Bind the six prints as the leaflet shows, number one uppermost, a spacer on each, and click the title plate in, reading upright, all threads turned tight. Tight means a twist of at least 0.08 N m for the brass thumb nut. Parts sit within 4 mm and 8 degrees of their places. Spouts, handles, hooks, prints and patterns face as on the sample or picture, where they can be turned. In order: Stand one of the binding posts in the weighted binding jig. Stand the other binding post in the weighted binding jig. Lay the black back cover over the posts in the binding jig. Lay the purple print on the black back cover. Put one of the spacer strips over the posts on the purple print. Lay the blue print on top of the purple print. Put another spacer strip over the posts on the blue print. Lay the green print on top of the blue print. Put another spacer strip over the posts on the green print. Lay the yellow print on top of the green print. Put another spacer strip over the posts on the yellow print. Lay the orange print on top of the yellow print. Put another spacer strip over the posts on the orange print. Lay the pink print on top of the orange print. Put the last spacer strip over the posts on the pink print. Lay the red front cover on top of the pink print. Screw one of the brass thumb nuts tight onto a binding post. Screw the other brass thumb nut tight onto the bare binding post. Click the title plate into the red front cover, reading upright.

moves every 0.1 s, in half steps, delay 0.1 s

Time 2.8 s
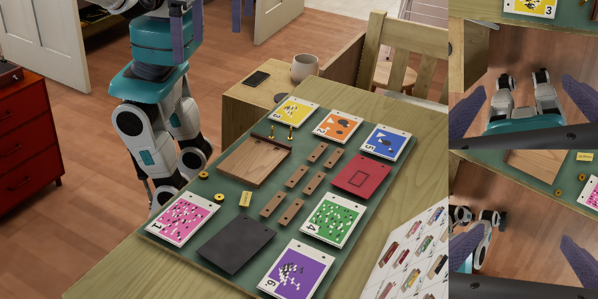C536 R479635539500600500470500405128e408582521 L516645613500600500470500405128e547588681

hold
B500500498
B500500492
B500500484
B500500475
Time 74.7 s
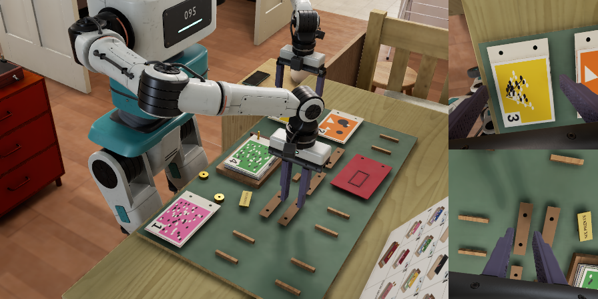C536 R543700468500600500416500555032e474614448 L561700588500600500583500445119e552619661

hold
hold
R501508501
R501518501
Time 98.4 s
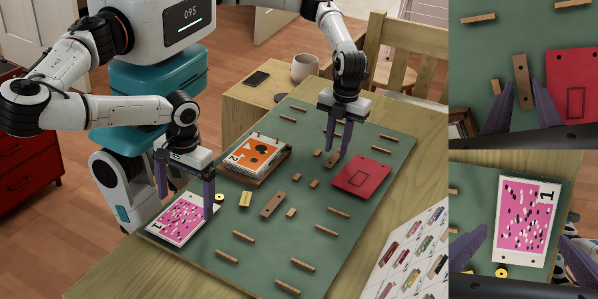C536 R480700465500600500416500555120e414614434 L579703524500600500583500445031e568625597

L500518500
L500512500500500500485
L500506500
hold
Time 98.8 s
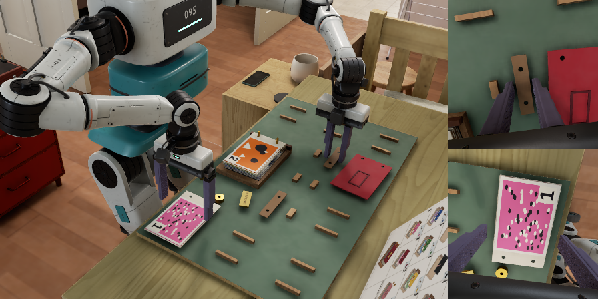C536 R480700465500600500416500555120e414614434 L580707524500600500583500445031e568626596

hold
hold
hold
L500498500
L500486500
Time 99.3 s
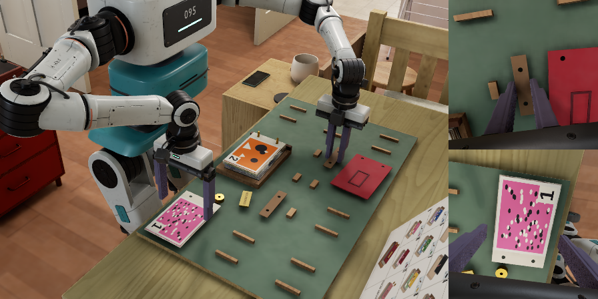C536 R480700465500600500416500555120e414614434 L580707524500600500583500445023e568626597

L499470501500502500490
L489448503500512500500
L473436506500526500500
L451446512500546500500
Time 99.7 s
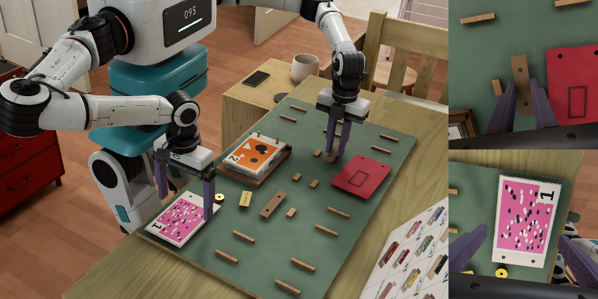C536 R480700465500600500416500555120e414614434 L578698524501600500580499439023e569621599

L431466516501566501500
L423484520501574501500
L422496518501576501500
L420502520501578501500e502492510
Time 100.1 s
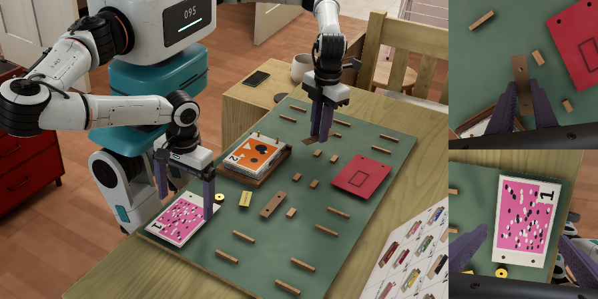C536 R480700465500600500416500555120e414614434 L563692528501600500541499409023e570619603

Re500492500 L420502520501578501500
L420500520500578503500
L420500520500576503500
L430500518501568501500
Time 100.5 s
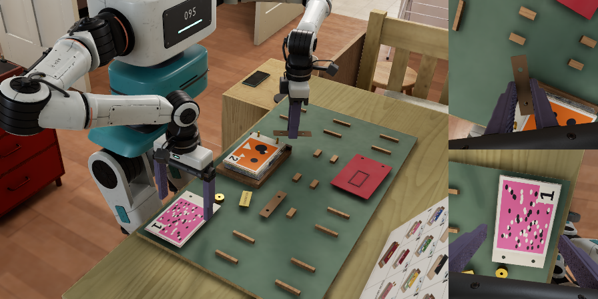C536 R480700465500600500416500555120e414613434 L545692532500600499482499402023e570618603

L443502513501556501500
L462504509501538501500
L476506505500522500500
L489504503500510500500
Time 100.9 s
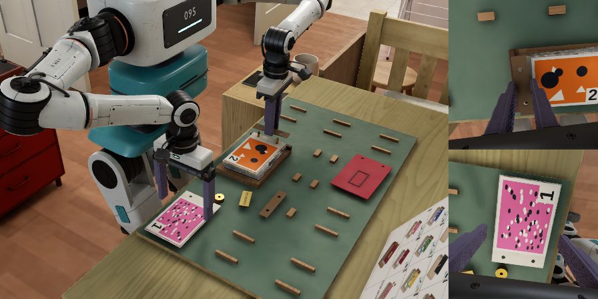C536 R480700465500600500416500555120e414613434 L534693535500600500447500415023e569618601

hold
hold
hold
L500504500
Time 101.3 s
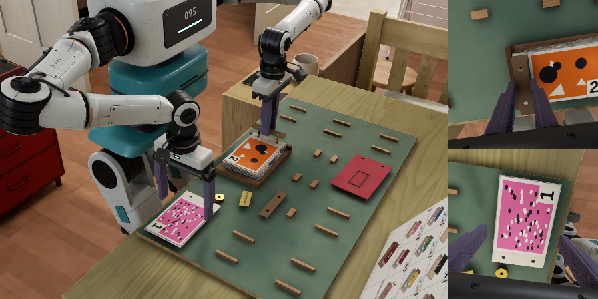C536 R480700465500600500416500555120e414613434 L534693535500600500445500417023e569618601

R500502500 L500508500
R500510500 L500510500
R501520501 L501510499
R503526500 L501510499
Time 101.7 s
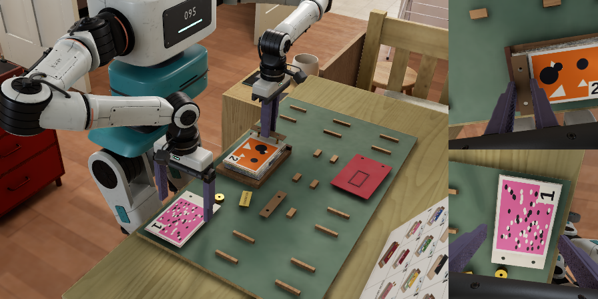C536 R480702465500600500416500555120e415614434 L534695535500600500445500416023e569620601

R500528500 L500510500
R500520500 L499512501
R500512500500500500482 L500514500
R501506499 L500514500
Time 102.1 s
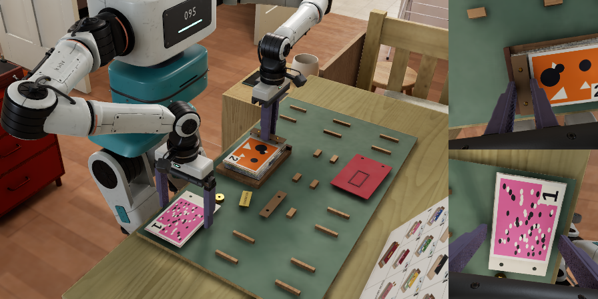C536 R480707465500600500416500555120e416615434 L534697536500600500445500416023e569621601

L500512500
hold
hold
hold
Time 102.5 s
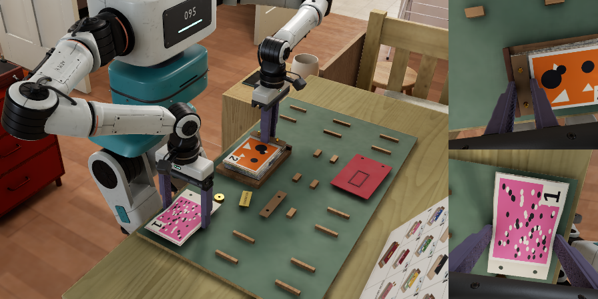C536 R480707465500600500416500555102e416615434 L534699535500600500445500416023e569622601

hold
hold
L500500500500500500510
L500500500500500500508
hold
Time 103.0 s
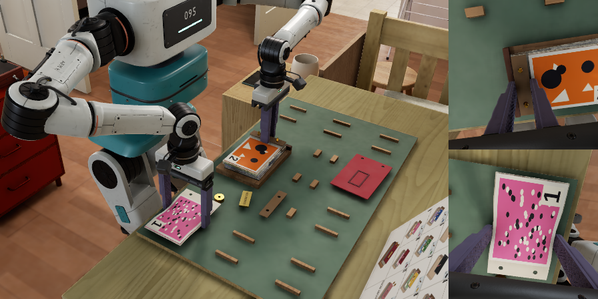C536 R480707465500600500416500555102e416615434 L534699535500600500445500416023e569622601

hold
hold
hold
R500492500 L500492500
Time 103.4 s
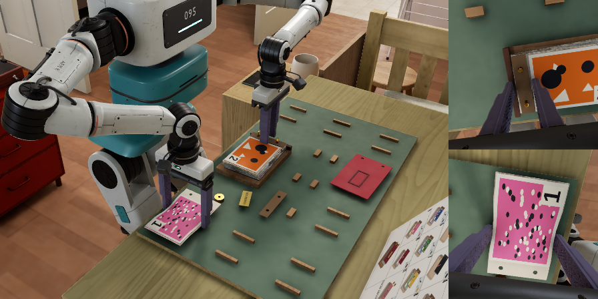C536 R480707465500600500416500555102e416615434 L534699535500600500445500416031e569622601

R500478500 L500480500
R505460507 L510470495500494500540
R515440519 L525468487500482500540
R530440541 L550472478500466500540
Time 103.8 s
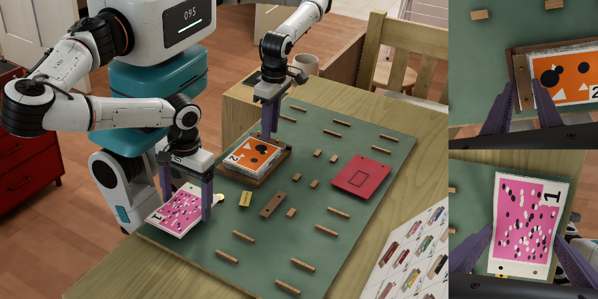C536 R481701466500600500416500555102e416614434 L535694535500600500448500415031e569620601

R549458563e588470498 L575484468500448500540
R562478577e613470503 L591492458500438500540
R567490584 L597498455500434500540
R565498586 L597500455500434500535
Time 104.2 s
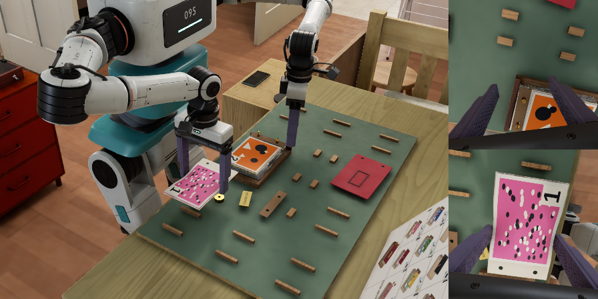C536 R494692483499600500416500555102e440607434 L555691526499600501493500400105e569618599

R565500586 L598500457499434499500
R565502586 L598502457500434497500
R565502586e605496551 L597502455500434497500
R565500583 L594502455499434499500
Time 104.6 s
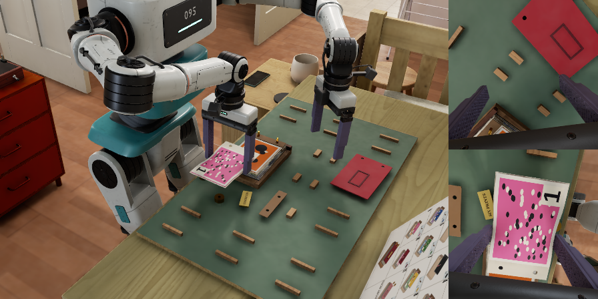C536 R507692499499600500416499555102e459607441 L573691517499600501536501407118e568619593

R564498582 L595506457499436499500
R559500578 L584518460500444497500
R555502568 L565534470498456496500
R542504552 L543540479498470496500
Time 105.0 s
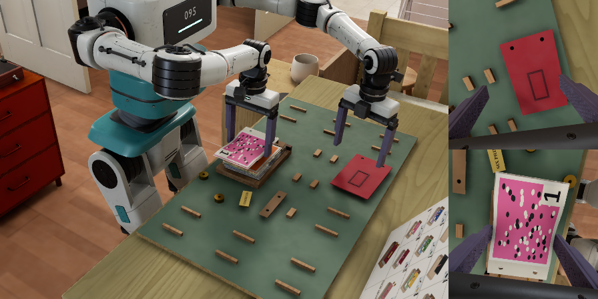C536 R522693518499600500416500555102e483608457 L593695508498600500576501435118e560622574

R524508533 L522536490
R511510515 L507524495500498497500
hold
hold
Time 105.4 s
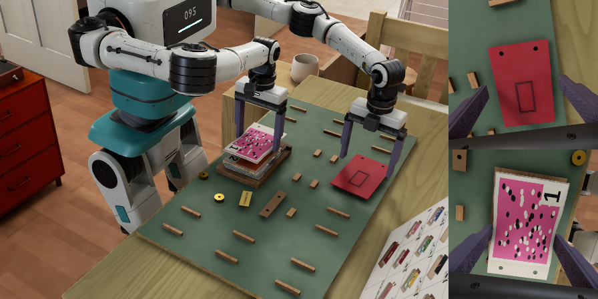C536 R525694523500600500416500555102e487609461 L596700507499600500580501440118e558624570

hold
hold
R500504500497500500500
R500508500494500503500
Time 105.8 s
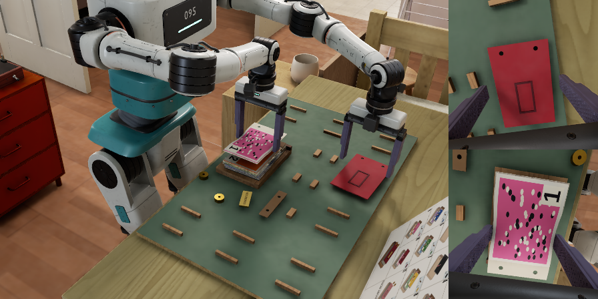C536 R525694523500600499416500555102e487609462 L596700506500600500580500440118e558624570

R501510499 L500502500
R501512499
R500512500
R499510501
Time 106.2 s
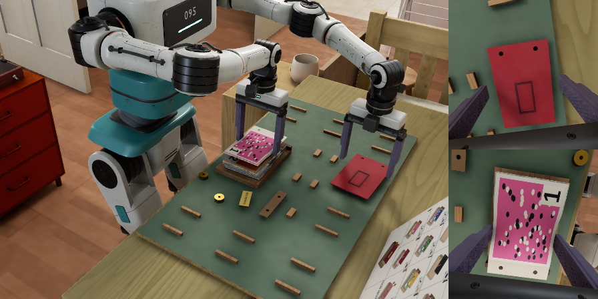C536 R526697523498600498416500555102e488610463 L596700506500600500580500439118e558625570

R499512501
R500514500
R500510500
hold
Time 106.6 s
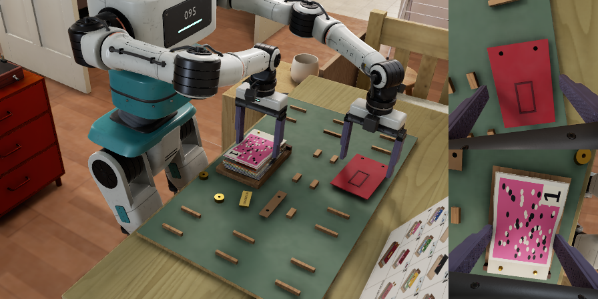C536 R525699523498600498416500555102e488612463 L596700506500600500580500439118e558625570

R500500500
hold
R501500499500500500515
hold
R500500500
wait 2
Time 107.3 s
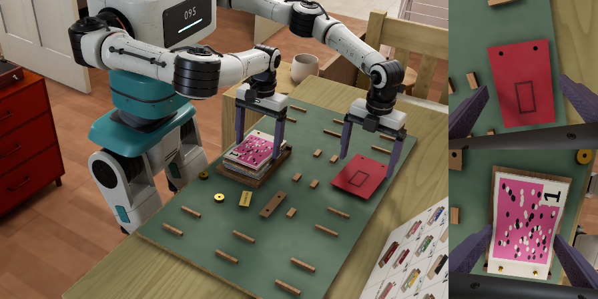C536 R525699523498600498416500555117e488612463 L596700506500600500580500439118e558625570

hold
R500496500
R500484500
R500472497500500500460
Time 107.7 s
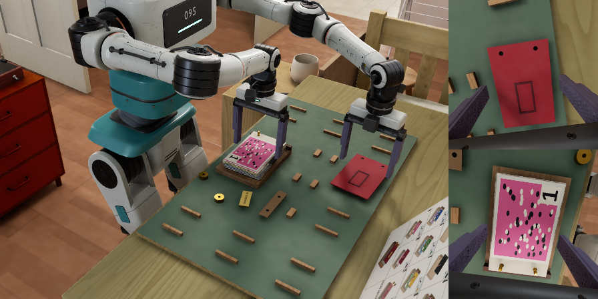C536 R526698523498600498416500555117e488611463 L596700506500600500580500439118e558625570

R503468479500500500460
R508470456500500500460
R512478427
R515488403501500499460
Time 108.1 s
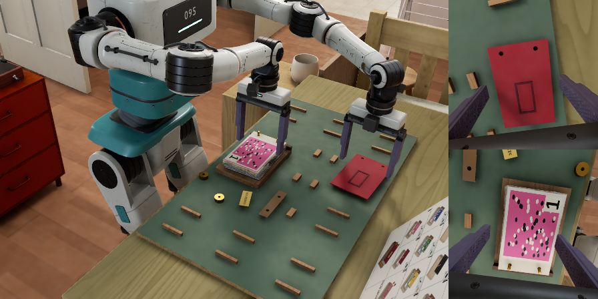C536 R527692516499600498416500555099e485608460 L596700506500600500580500439118e558625570

R517496391501500499460e446498449
R518500390501500499460e451498459
R518504393500500500477 L500500500
R519510396500500500500
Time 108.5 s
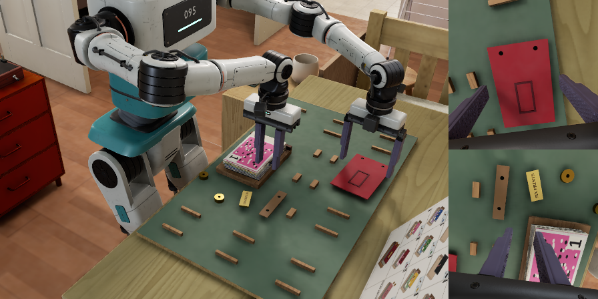C536 R531691489499600499416500555031e471608447 L596700506500600500580500439118e558625570

R514526416
R510542441
R506540470
R502530491
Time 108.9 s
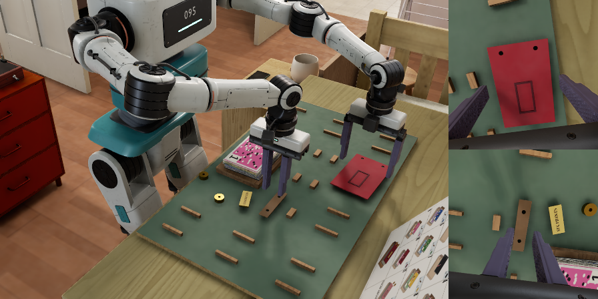C536 R533698476499600500416499555031e468612445 L596700506500600500580500439118e558624570

R501516499501502499500
hold
hold
hold
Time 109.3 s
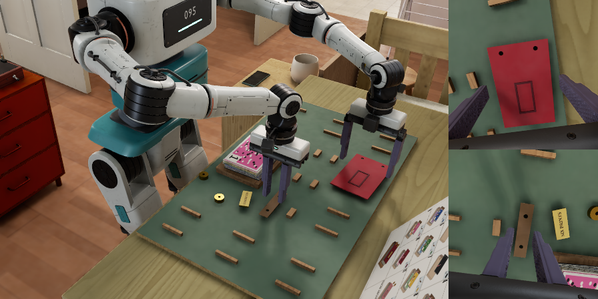C536 R533701475500600500417500555031e467614444 L596700506500600500580500439118e558624570

R500508500
R500518500
R500524500
R501524501
R500520503
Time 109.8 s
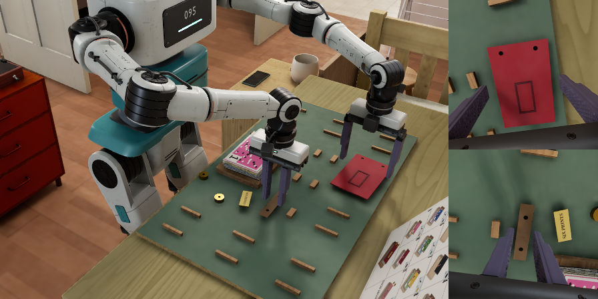C536 R533704475500600500417500555031e468616444 L596700506500600500580500439118e558624570

R500512500499500499485
hold
hold
R500500500
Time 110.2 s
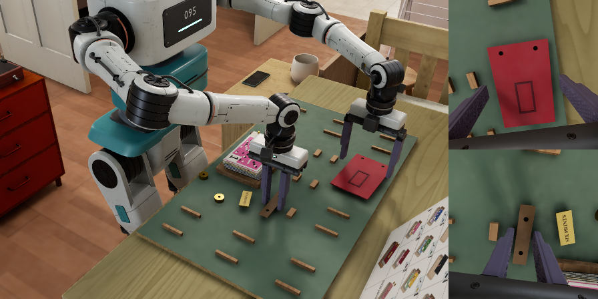C536 R533707476500600500417500555031e468617445 L596700506500600500580500439118e558624570

hold
hold
R500498500
R500484500500500500490
R500466503500498500500
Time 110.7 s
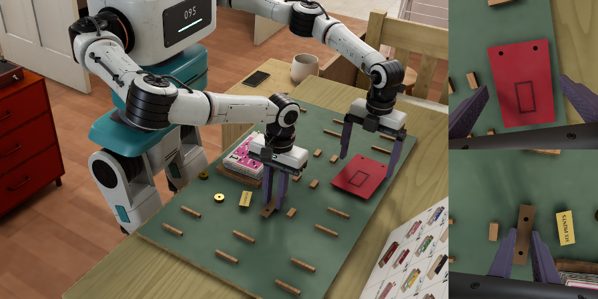C536 R533706476500600500417500555023e468616444 L596700506500600500580500439118e558624570

R500446508500492500500
R500434521500484503500
R498448550500464503500
R500472578500440500500e532480524
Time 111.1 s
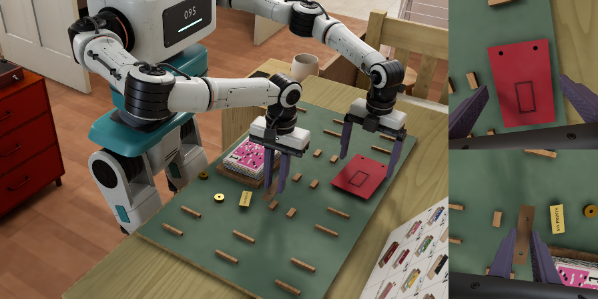C536 R533693481500600500409500542023e469611445 L596700506500600500580500439118e558624570

R501490598500426500500
R501496606500422500500
R499500609501420501500
R501500609501418501500
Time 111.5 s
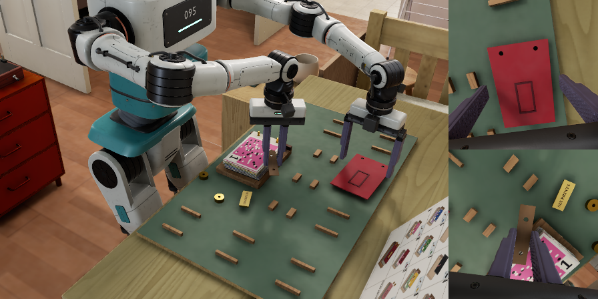C536 R533692504500600499401500484023e480610454 L596700506500600500580500439118e558624570

R501500609501418499500
R500500608501420499500
R499502596501428501500
R498502579501438501500
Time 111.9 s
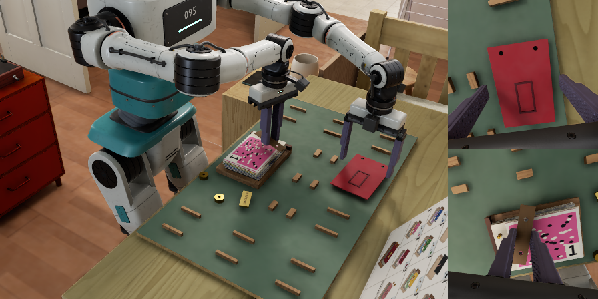C536 R534692527500600499428499431023e491611467 L596700506500600500580500439118e558624570

R499504555501456499500
R500506533501476499500
R501504514500490500500
hold
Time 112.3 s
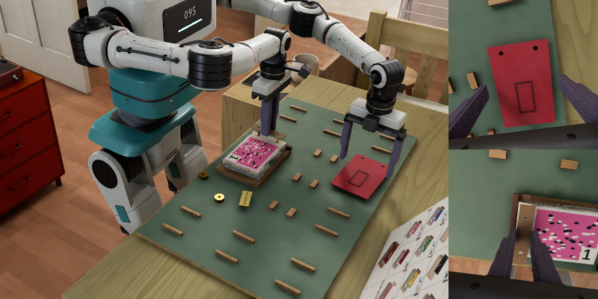C536 R533693535500600500445500416023e495612473 L596700506500600500580500439118e558624570

hold
hold
R500504500
R500508500 L500502500
R500510500 L500510500
